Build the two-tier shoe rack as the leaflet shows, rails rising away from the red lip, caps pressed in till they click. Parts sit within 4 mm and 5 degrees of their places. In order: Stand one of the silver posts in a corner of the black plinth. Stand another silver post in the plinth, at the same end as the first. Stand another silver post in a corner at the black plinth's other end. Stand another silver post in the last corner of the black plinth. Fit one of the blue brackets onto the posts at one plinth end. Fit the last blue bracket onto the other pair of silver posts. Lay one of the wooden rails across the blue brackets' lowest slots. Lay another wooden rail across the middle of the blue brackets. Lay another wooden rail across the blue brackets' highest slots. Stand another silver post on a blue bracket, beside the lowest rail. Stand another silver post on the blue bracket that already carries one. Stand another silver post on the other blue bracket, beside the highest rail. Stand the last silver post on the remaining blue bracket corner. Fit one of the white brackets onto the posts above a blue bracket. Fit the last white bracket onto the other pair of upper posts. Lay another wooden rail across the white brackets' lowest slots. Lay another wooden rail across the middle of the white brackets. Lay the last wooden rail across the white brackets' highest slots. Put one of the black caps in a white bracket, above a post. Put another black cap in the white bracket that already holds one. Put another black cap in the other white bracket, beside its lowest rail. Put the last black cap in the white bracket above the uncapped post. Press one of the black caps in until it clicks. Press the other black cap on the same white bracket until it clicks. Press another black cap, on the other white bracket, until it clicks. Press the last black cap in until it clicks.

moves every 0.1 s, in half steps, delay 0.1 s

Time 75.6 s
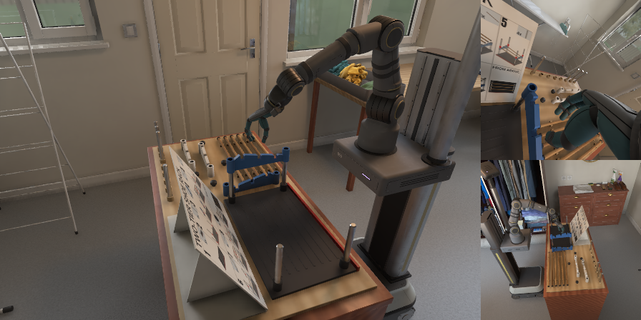C532 R511619472504600494414507550030t513518604i520561605m505561605e602543487

R514498515500450500500
R512498516501450502500
R514498515501450502500
R514498515501450502500
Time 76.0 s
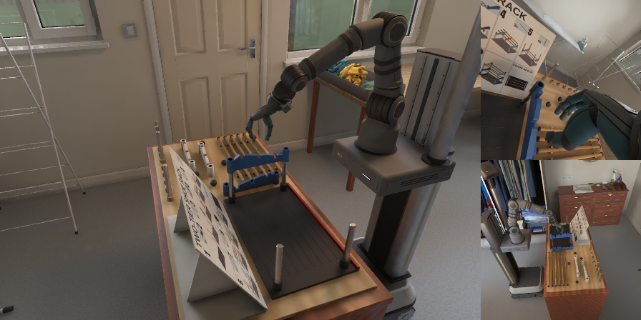C532 R513619474505600495403506525030t513518604i520561605m505561605e606541492

R514498515500450500500
R512498516500450500500
R512500516500450500500
R512500516501450502500
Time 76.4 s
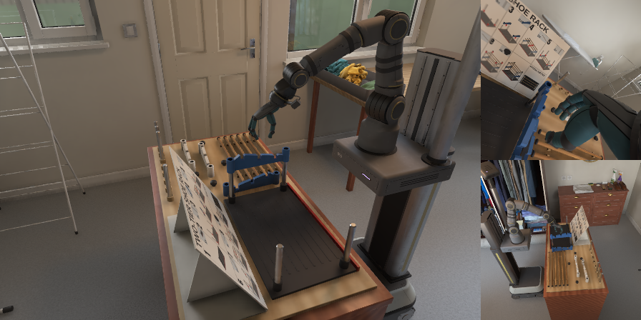C532 R515619477506600497400506498030t513518604i520561605m505561605e609540496

R512500516503450501500
R512500514502454504500
R511500513501460502500
R506500508501472502500
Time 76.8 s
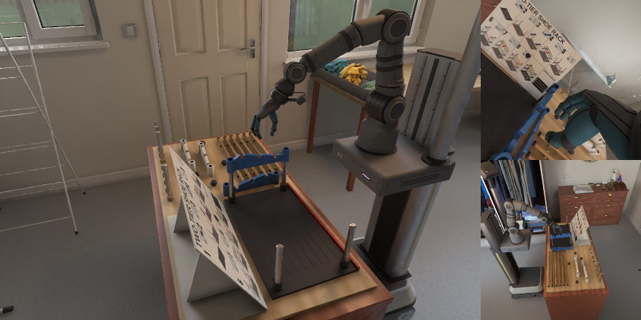C532 R518619479505600499404505472030t513518604i520561605m505561605e610540498

hold
hold
hold
hold
